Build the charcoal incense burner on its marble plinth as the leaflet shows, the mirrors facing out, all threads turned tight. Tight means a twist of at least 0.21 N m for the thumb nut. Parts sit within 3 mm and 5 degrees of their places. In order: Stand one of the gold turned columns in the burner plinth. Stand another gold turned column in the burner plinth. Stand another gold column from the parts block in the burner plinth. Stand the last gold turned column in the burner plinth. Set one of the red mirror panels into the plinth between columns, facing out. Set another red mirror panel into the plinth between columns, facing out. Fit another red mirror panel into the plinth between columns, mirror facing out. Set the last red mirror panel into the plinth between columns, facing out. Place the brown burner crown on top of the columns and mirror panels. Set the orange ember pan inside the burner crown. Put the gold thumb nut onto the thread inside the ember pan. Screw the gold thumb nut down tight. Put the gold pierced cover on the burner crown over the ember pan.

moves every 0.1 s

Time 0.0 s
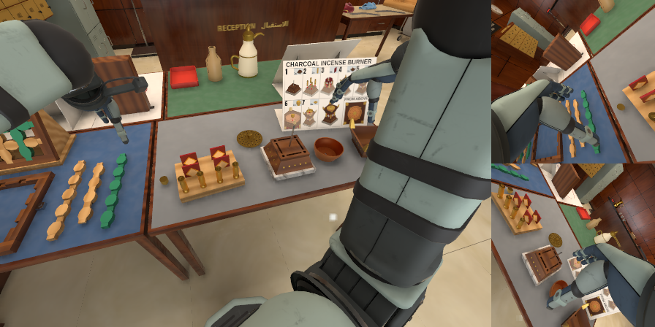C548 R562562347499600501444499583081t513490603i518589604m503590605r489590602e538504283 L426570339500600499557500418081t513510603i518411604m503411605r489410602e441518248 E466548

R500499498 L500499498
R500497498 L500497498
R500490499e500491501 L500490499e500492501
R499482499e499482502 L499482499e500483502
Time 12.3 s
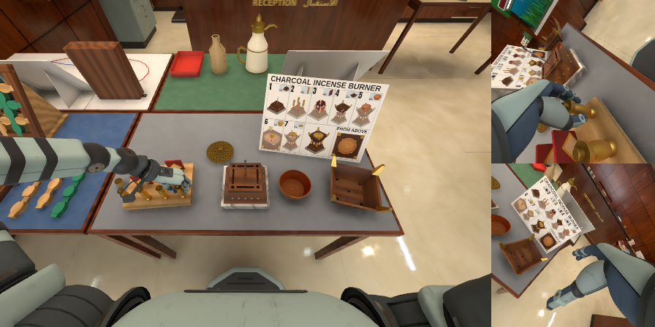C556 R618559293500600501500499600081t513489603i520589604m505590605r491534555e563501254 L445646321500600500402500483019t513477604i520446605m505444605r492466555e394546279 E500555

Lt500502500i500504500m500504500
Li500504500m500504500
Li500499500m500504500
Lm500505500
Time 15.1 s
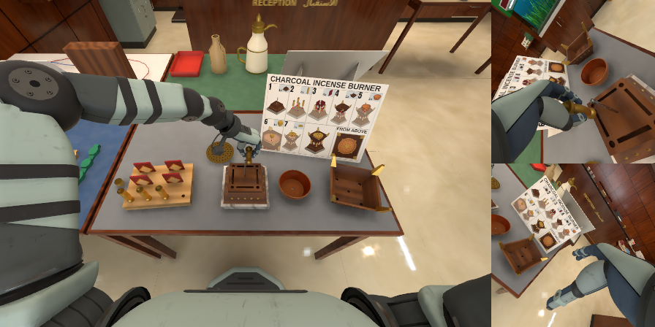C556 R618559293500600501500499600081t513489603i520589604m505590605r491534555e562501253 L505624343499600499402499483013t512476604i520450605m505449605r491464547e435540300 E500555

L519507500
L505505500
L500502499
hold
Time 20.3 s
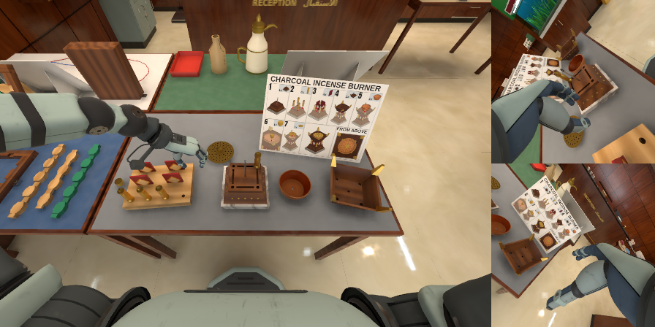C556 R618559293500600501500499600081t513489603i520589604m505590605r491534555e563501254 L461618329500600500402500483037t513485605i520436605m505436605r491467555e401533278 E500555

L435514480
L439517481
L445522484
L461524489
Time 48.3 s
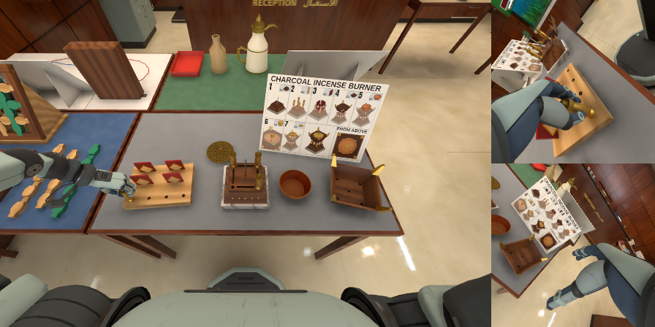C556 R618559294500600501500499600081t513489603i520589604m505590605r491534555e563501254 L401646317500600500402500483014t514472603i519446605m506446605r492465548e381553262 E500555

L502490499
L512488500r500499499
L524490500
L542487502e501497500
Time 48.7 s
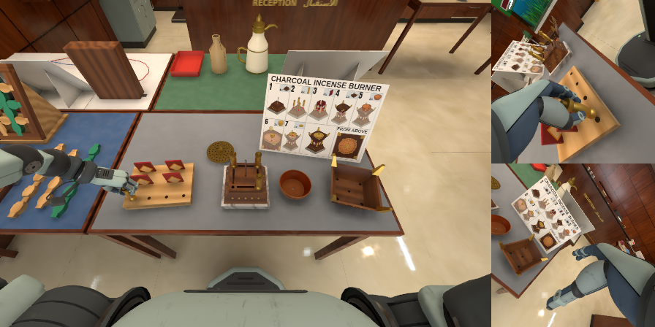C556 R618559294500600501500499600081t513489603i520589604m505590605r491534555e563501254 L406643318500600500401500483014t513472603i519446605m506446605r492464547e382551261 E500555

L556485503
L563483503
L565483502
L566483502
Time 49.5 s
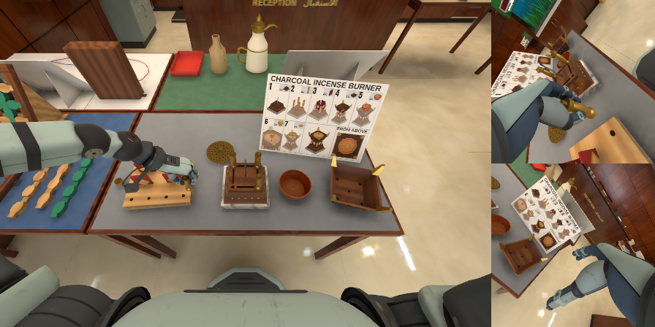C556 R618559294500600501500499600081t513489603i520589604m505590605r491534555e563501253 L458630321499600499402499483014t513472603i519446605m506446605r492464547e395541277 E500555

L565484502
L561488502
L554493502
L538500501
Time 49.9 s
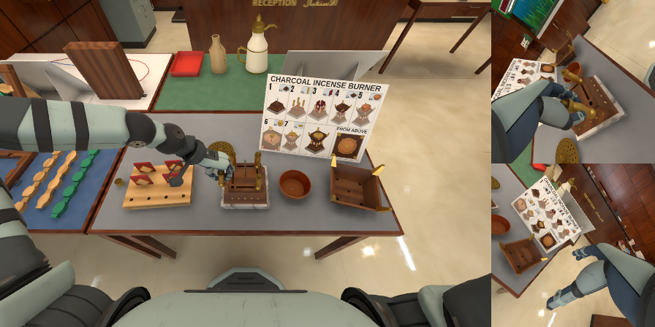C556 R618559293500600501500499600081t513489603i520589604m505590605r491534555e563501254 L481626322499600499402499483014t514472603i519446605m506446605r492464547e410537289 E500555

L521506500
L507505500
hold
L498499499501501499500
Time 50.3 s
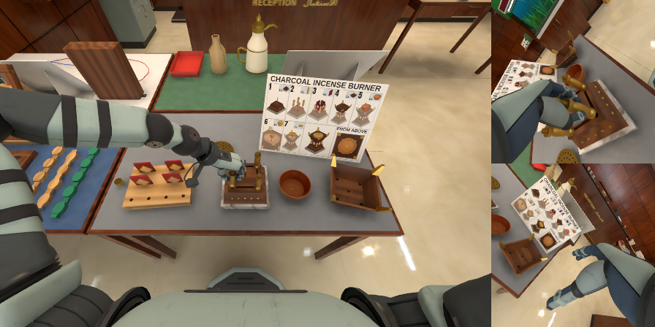C556 R618559293500600501500499600081t513489603i520589604m505590605r491534555e563501253 L489627323499600500402499483014t514472603i519446605m506446605r492464547e415538292 E500555

hold
hold
L500499499
hold
L499499499
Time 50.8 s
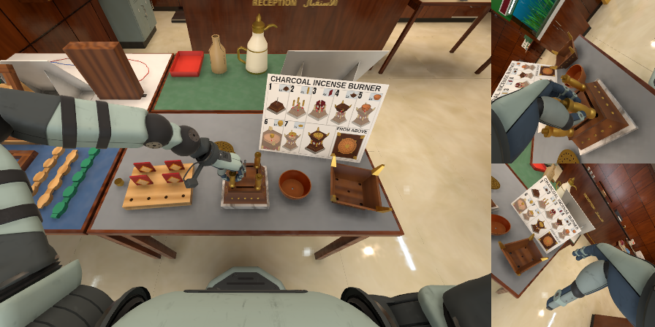C556 R618559293500600501500499600081t513489603i520589604m505590605r491534555e563501253 L489628323500600500401500483014t514472603i519446605m506446605r492464547e414538292 E500555

L498499499
hold
hold
hold
L499499499500500499500
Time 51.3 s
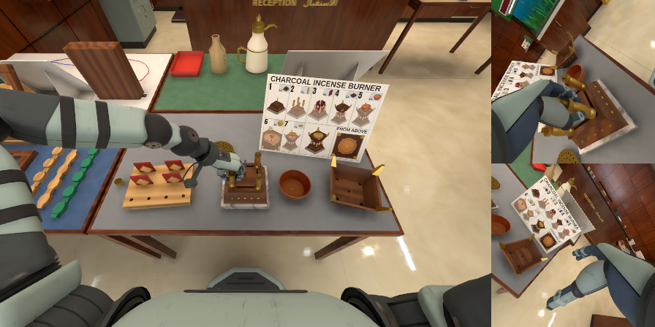C556 R618559293500600501500499600081t513489603i520589604m505590605r491534555e563501253 L489628323500600500401500483014t514472603i519446605m506446605r492464547e414538292 E500555

L498500499500500497500
L497501499500500496500
L497502499500500495500
L498502499500499496500
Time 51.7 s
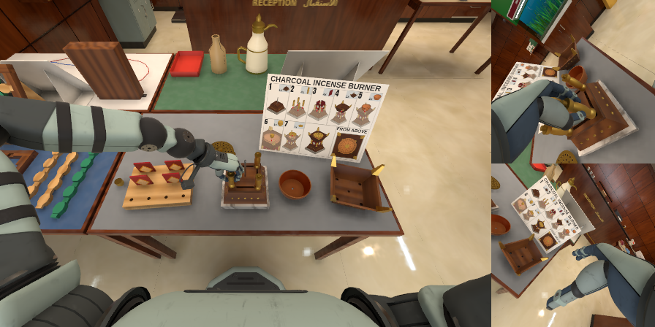C556 R618559293500600501500499600081t513489603i520589604m505590605r491534555e563501253 L488629323506600500402506483014t514472603i519446605m506446605r492464547e411541292 E500555

L499503499500500498500
L500503499
L500503499
L500503499
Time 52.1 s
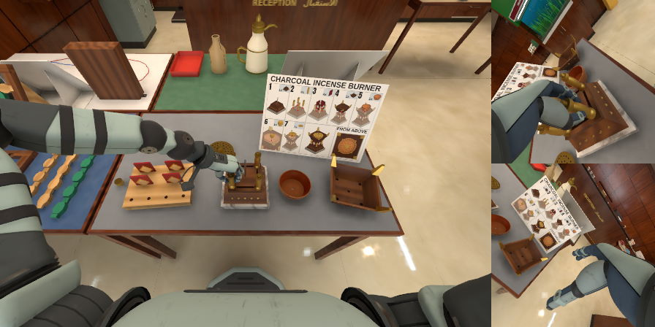C556 R618559293500600501500499600081t513489603i520589604m505590605r491534555e563501253 L488630323507600500402507483014t514472603i519446605m506446605r492464547e411542292 E500555

L499504499
L499504499
L500503499
L500502499
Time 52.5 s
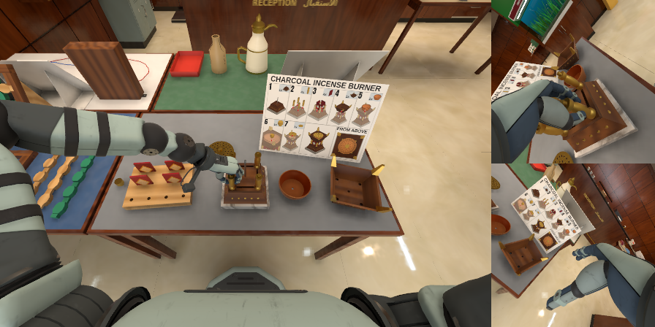C556 R618559293500600501500499600081t513489603i520589604m505590605r491534555e563501253 L488632323507600500402507483014t514472603i519446605m506446605r492464547e411543293 E500555

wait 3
Lt500489497i500505499m499506498
Lt500496499i500502499m500502499
Lt500501500i500499500m500499500
hold
Lt500501500i499499500m500499500
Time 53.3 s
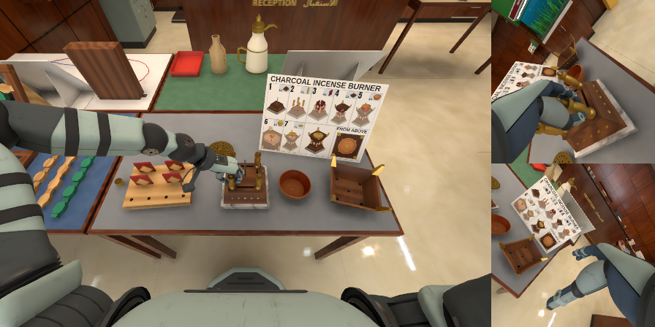C556 R618559294500600501500499600081t513489603i520589604m505590605r491534555e563501254 L488632323507600500402507483017t514474604i520444605m505444605r492464547e411544293 E500555

Li500499500m500499500
Lt500503500i500497500m500497500
Lt500503500i500496500m500497500
Li500498500
Lt500503500r500501503
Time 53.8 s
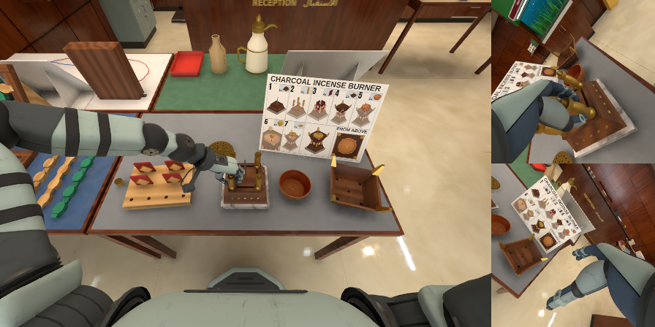C556 R618559293500600501500499600081t513489603i520589604m505590605r491534555e563501254 L488632323507600500402507483023t513477604i519441605m505441605r492464547e411544293 E500555

L500498499t499503500r500502505
L500488499r500502506
L499474499t499502500i500499500r500501505
L497455499500502500500r500500504e493479482
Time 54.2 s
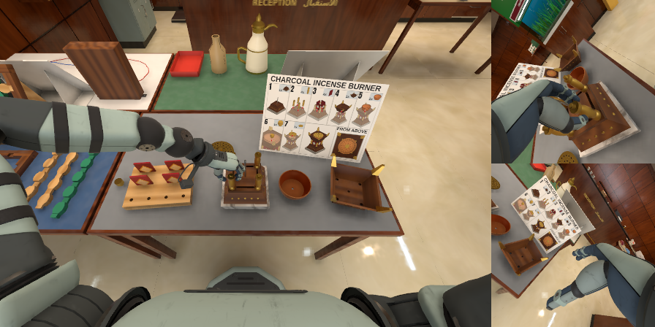C556 R618559293500600501500499600081t513489603i520589604m505590605r491534555e563501253 L488625322507600500402507484026t513480604i520441605m505441605r492466554e410541291 E500555

L492445500500507500500t500500501i500501501m500501501e491477478
L474462505500521501500t500499500i500501500m500501500e493487485
L456490511500535502500t501493499i500503499m500503499r500500499e500497498
L449511513500543502500t500498500i500502500m500502500r500500501e513502511
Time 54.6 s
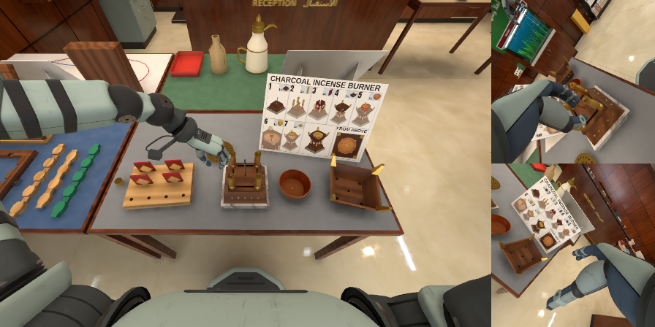C555 R618559294500600501500499600081t513489603i520589604m505590605r491534555e563501254 L475613326505600498402506519022t513477604i520443605m505443605r492466555e408534286 E500555

L450520513501545502500t500496500i500503500m500502500r500500499e527501520
L452523512501546502500t499503501i500499501m500500501r500500501e538501524
L452523511501547503500t500499500i500501500m500501500
L452523510502547502500t500502500m500499500
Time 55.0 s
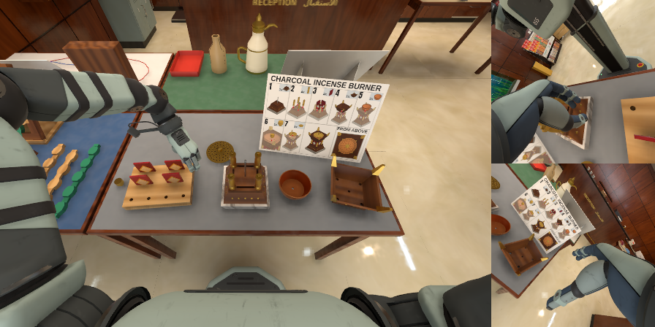C556 R618559293500600501500499600081t513489603i520589604m505590605r491534555e563501253 L455622331501600498435503576021t513477604i520443605m505444605r492466556e422535293 E500555

L452523511502546501500t500501500
L455528510502543501500
L462532509502537501500
L476529505501523501500i500499500
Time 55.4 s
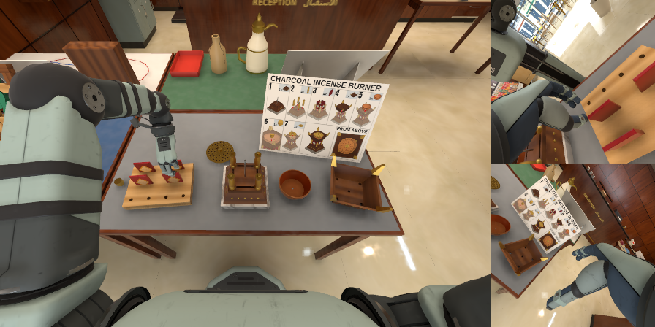C556 R618559293500600501500499600081t513489603i520589604m505590605r491534555e562501253 L437634335501600499486501599022t513478604i520444605m505443605r492466556e439541302 E500555

L489522501501511501500m500501500e511521510
L496512499
hold
hold
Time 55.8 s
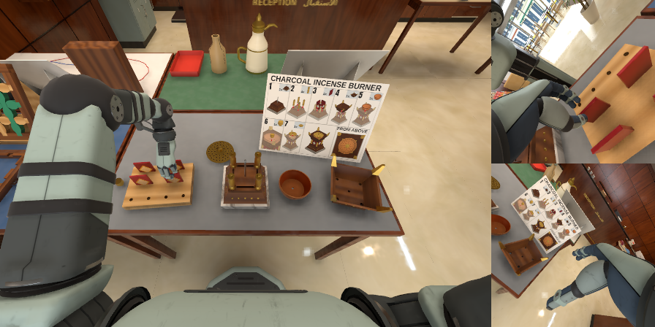C556 R618558293500600501500499600081t513489603i520589604m505590605r491534555e563501253 L436638335500600500491500600022t513478604i520443605m505444605r492466556e442546304 E500555

hold
L497507498t500499500i500501500m500501500
L495514498t500497500i500502500m500502500r500500499
L495515498t500499500i500501500m500501500r500500499
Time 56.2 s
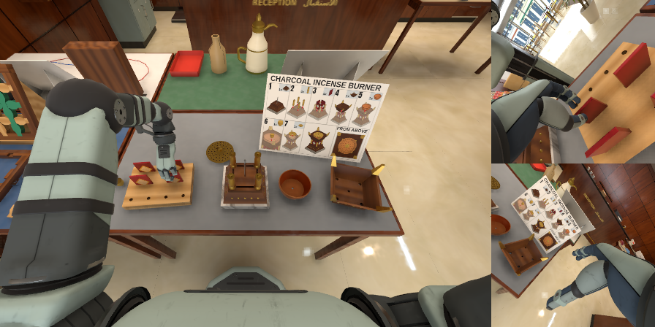C556 R618559293500600501500499600081t513489603i520589604m505590605r491534555e562501253 L435642335500600500491500600019t513476604i520444605m505445605r492466555e442548305 E500555

L498512499t500497500i500504500m500503500r500501500
L499507499t500494499i500504499m500503499r500500499
Lt500500501i500501500m500501500r500500501
Lt500499500i500501500m500501500
Lt501494498i500503499m500503499r500500499
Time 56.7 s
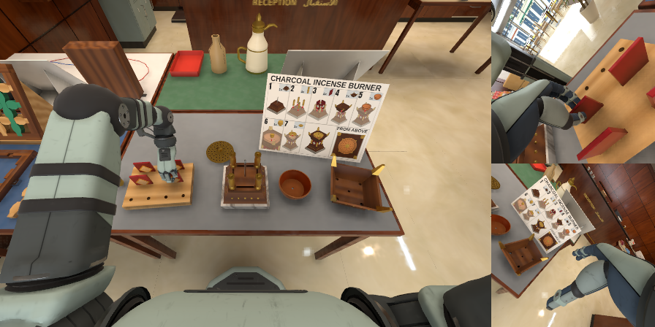C556 R618559293500600501500499600081t513489603i520589604m505590605r491534555e563501253 L434644335500600500491500600015t513474604i520447605m505447605r492466555e442550306 E500555

L500499499t500499500i500501500m500501500r500499500
Lt500497500i500503500m500503500r500499500
Li500502501m500503501r500500501
Lt500497501i500504501m500504501
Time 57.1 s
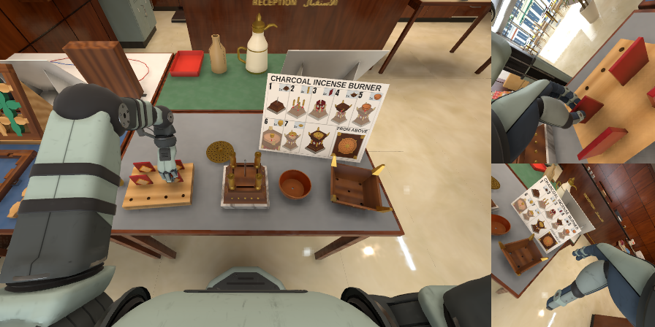C556 R618559293500600501500499600081t513489603i520589604m505590605r491534555e563501253 L435644335500600500491500600008t513471604i520450605m505450605r492466555e442550306 E500555

Lt500497500i500504500m500504500
Lt500496500i500506500m500505500
Li500506500m500506500
Lt500494498i500503499m500502499
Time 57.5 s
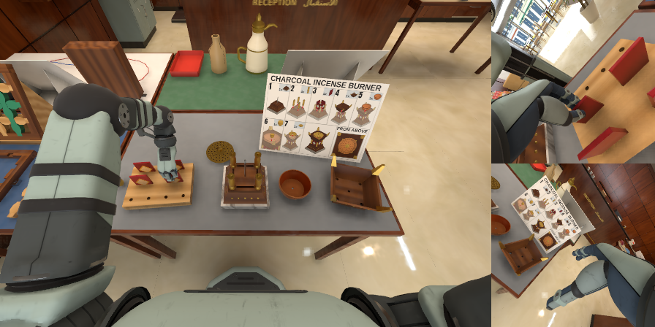C556 R618559293500600501500499600081t513489603i520589604m505590605r491534555e563501253 L435644335500600500491500600003t513469605i520453606m505453606r492466556e442550306 E500555

Lt501486495i499505497m499505497r500500498
Lt502478490i498509495m499508494
Lr500500497
Lt503478491i497511495m499510495
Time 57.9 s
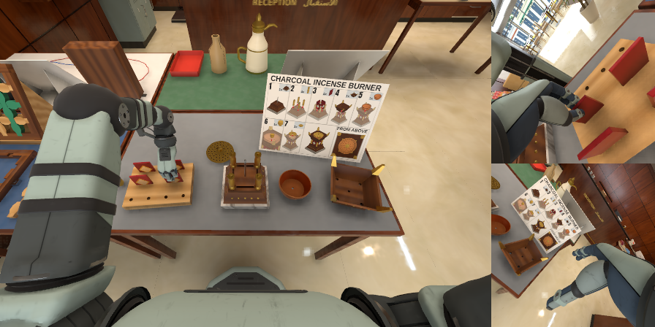C556 R618559293500600501500499600081t513489603i520589604m505590605r491534555e563501253 L435644335500600500491500600001t513468604i521454606m505454605r492466554e442550306 E500555

Lr500500498
Lm499511495r500500498
Li497512495r500500498
hold
L500498499r500500498
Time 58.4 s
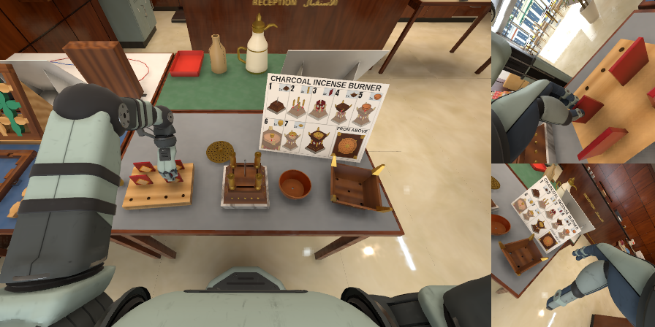C556 R618558293500600501500499600081t513489603i520589604m505590605r491534555e563501253 L435644335500600500491500600001t513467604i519454606m504454605r492466551e442550306 E500555

L500490499e498499500
L500481499e498494498
L500475498500499500500r500499498
L505472498500496500500
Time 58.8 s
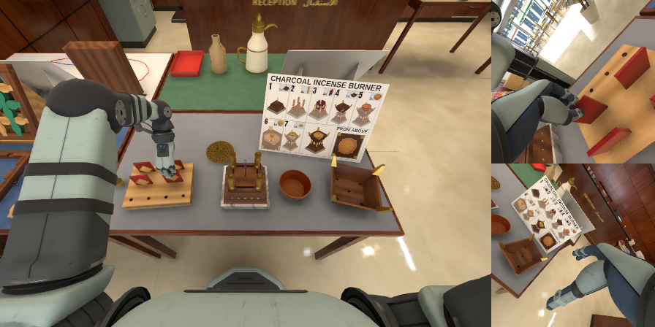C556 R618559293500600501500499600081t513489603i520589604m505590605r491534555e563501253 L435637335500600500491500600000t513467604i519454606m504454605r492466549e442547304 E500555

L518465498500489499500
L533460498500481499500
L545462497500475500500t502479491r500499499
L551467497499472500500
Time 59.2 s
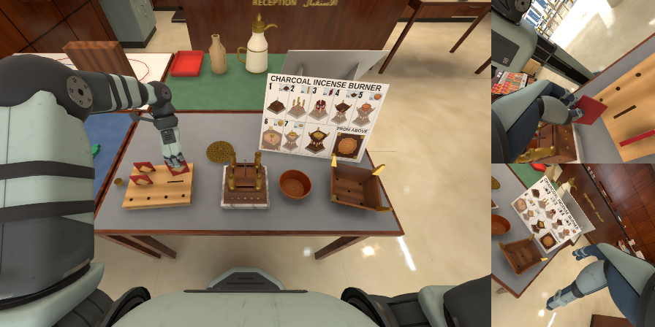C556 R618558293500600501500499600081t513489603i520589604m505590605r491534555e563501253 L448622335500600501466499594000t513467604i519454606m504454605r492465548e437536299 E500555

L554470497499471499500
L554471498500470499500
L554471497500469500500
L553470497500469499500
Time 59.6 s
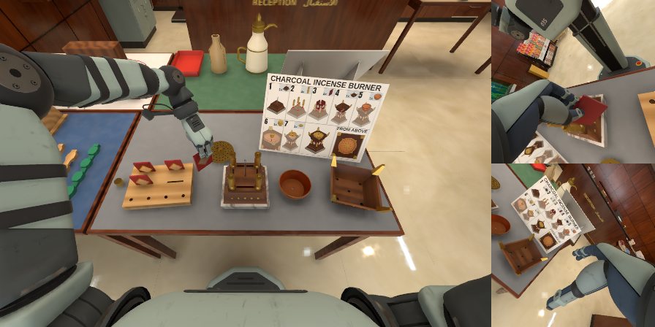C556 R618559293500600501500499600081t513489603i520589604m505590605r491534555e563501253 L471610334499600500430500571000t512467604i519454606m504454605r492464547e432530294 E500555

L553470497500469499500
L553471497500469499500
L554471497500470499500
L555472497501471500500e511489493
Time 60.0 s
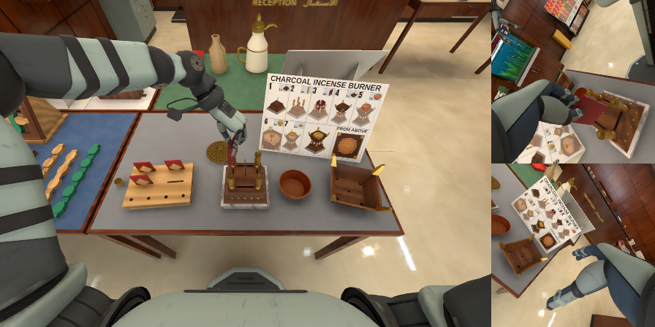C556 R618559293500600501500499600081t513489603i520589604m505590605r491534555e563501253 L494598334500600500406500533000t512467604i519454606m504454605r492464547e433524289 E500555

L555481497500474500500e517492497
L550495497500477499500
L532524498500485499500
L512550499
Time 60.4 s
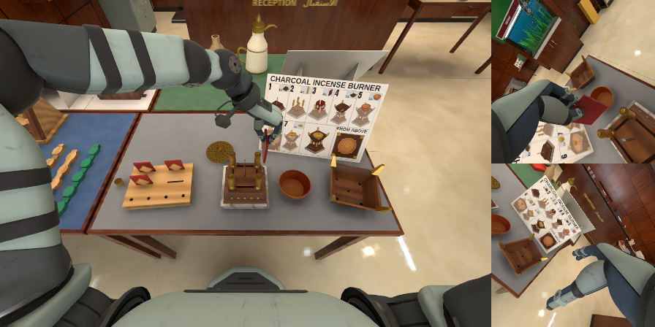C556 R618559293500600501500499600081t513489603i520589604m505590605r491534555e562501254 L513594333500600500400500503000t512467604i519454606m504454605r492464547e440523290 E500555

L501559500500498499500
L498554500
L498540498501500500500
L499524497
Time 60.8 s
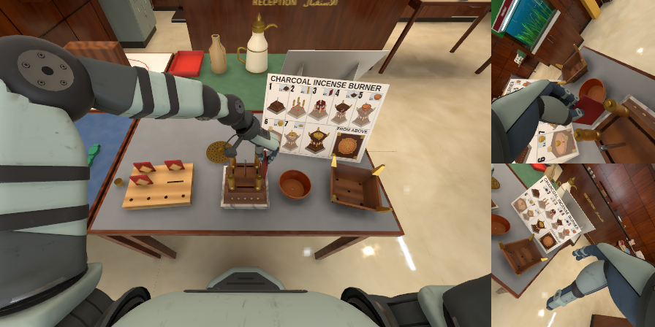C556 R618559293500600501500499600081t513489603i520589604m505590605r491534555e562501253 L515619333500600500400500500000t512467604i519454606m504454605r492464547e444532297 E500555

L499511498
hold
hold
hold
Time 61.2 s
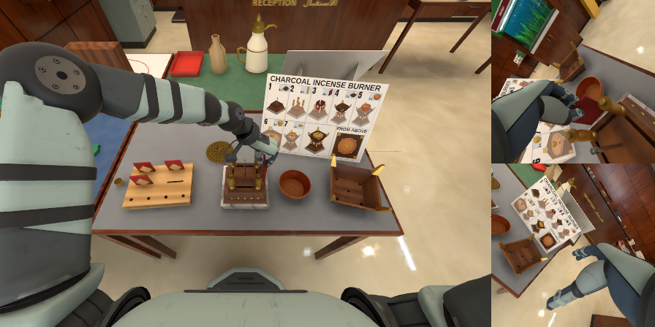C556 R618559293500600501500499600081t513489603i520589604m505590605r491534555e562501253 L514622333500600500400500500000t512467604i519454606m504454605r492464547e444534298 E500555

hold
hold
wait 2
L497499499500501499500
L495500500500502499500
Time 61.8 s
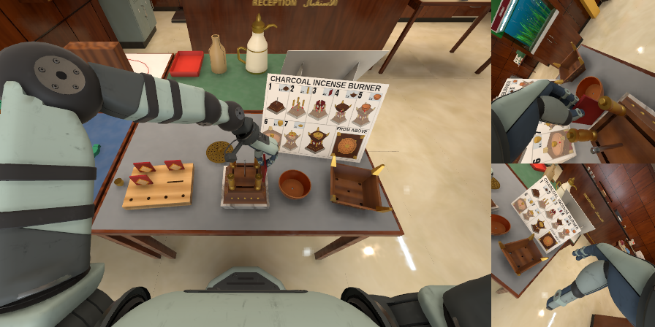C556 R618559293500600501500499600081t513489603i520589604m505590605r491534555e562501253 L514622333500600500400500500000t512467604i519454606m504454605r492464547e444534298 E500555

L494501500500503499500
L494501500500503498500
L493502500500503498500t501480491
L493502500500502499500
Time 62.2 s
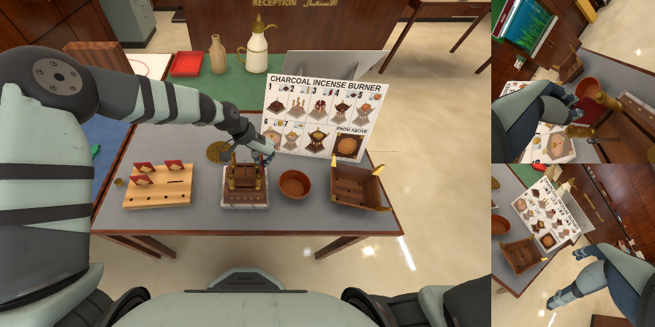C556 R618559293500600501500499600081t513489603i520589604m505590605r491534555e562501253 L512623334502600500400502505000t512467604i519454606m504454605r492464547e442535299 E500555

L494501499
L494501499
L494501499
hold
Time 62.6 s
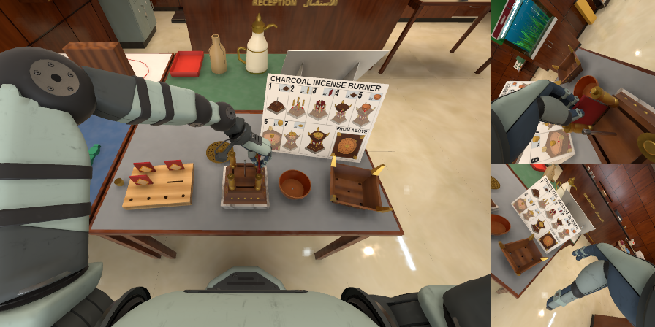C556 R618559293500600501500499600081t513489603i520589604m505590605r491534555e562501253 L510624334503600500400503505000t512467604i519454606m504454605r492464547e441535299 E500555

hold
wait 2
L499500498
L499501498
L499502499
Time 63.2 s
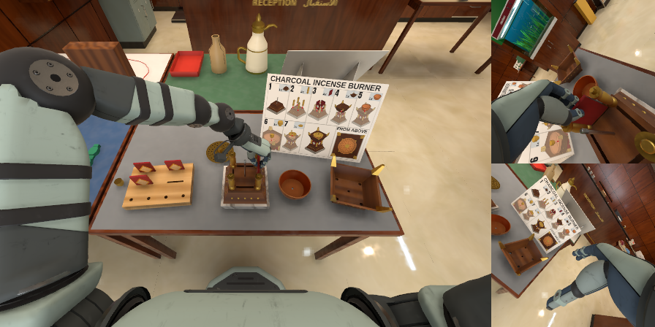C556 R618559293500600501500499600081t513489603i520589604m505590605r491534555e562501253 L510624333503600500400503506000t512467604i519454606m504454605r492464547e441535299 E500555

L499503499
L499503499
L499503499
L499503499
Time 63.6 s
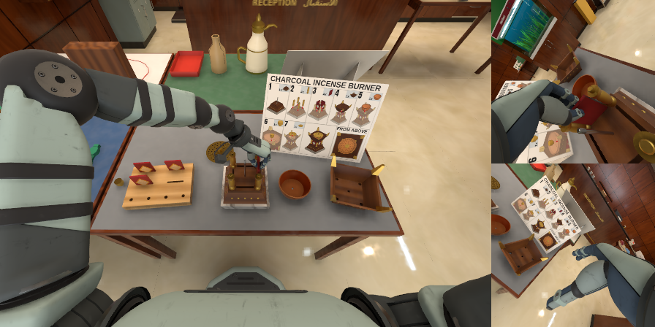C556 R618559293500600501500499600081t513489603i520589604m505590605r491534555e562501253 L510625333503600500400503506000t512467604i519454606m504454605r492464547e441536299 E500555

L499504498
L499503499
L499503499
L499503499
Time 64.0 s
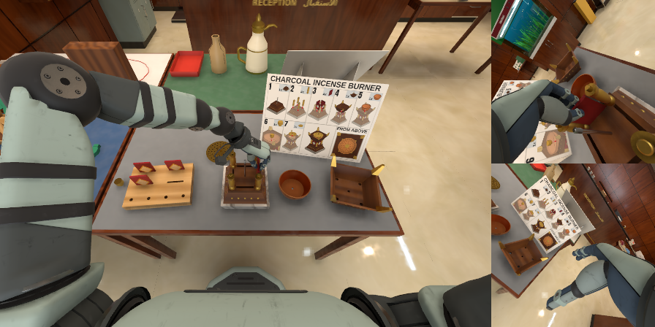C556 R618559293500600501500499600081t513489603i520589604m505590605r491534555e562501253 L510627333503600500400503506000t512467604i519454606m504454605r492464547e441537300 E500555

L499503499
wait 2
Lt501484494i499511496m500509496
Lt500494498i500504499m500503499
Lt500501500i499500500m500499500
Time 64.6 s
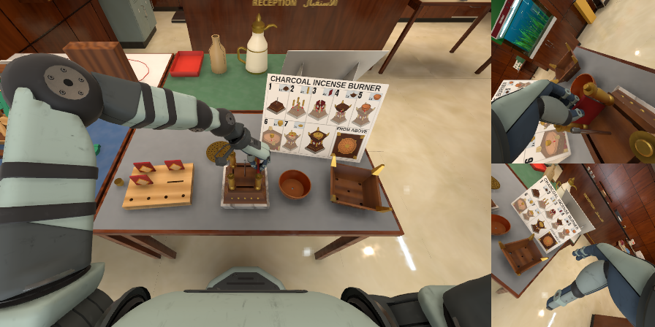C556 R618559293500600501500499600081t513489603i520589604m505590605r491534555e562501253 L510628334503600500400503506001t512468604i520454606m504454606r492464547e441537300 E500555

Li499499500
Li499499500m500499500
Lt500500499i500499500m500499500
Lt500502500i500497500m500497500
Lt500506500i500494499m500494500r500501502
